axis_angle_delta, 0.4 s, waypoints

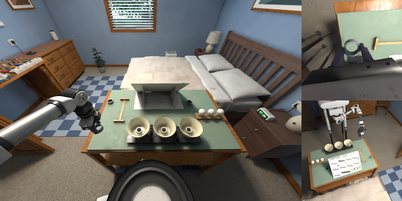R 536 291 170, 0 0 -100, 98 18 0, 48. Base. Head 0 45. Camera 251 0 658, 71 0 -71, 0 -100 0

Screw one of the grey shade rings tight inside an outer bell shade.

position: 1.9 -14.7 1.6; rotation: -0.30 0.25 0.92 1.3; gripper: 3.9
base: 0.0 0.0 0.0
